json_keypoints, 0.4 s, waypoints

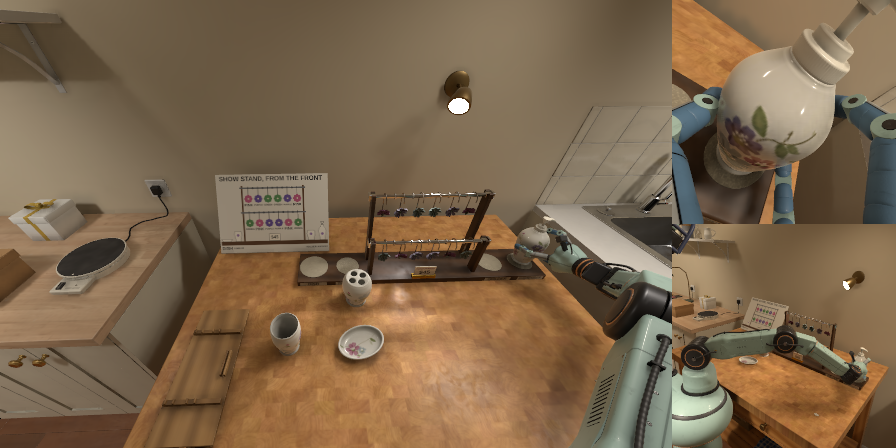R 660 -505 107, 95 8 -30, 9 -100 4, 84, tips 0 -63 146, 41 24 146, -35 19 146. Base. Camera 55 206 684, 79 -3 -61, -4 -100 0
{"arm": {"points": [545.5, -514.4, 142.9, 654.8, -453.6, 104.6, 664.3, -557.1, 108.7], "thumb": [0.0, -62.7, 145.8], "index": [41.3, 24.3, 146.2], "middle": [-34.5, 18.9, 145.9]}, "base": [0.0, 0.0, 0.000]}

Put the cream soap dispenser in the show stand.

{"arm": {"points": [545.7, -515.3, 135.6, 654.7, -456.9, 96.9, 664.5, -554.0, 101.3], "thumb": [0.0, -63.8, 145.8], "index": [42.3, 24.5, 146.2], "middle": [-35.4, 19.1, 145.9]}, "base": [0.0, 0.1, 0.000]}
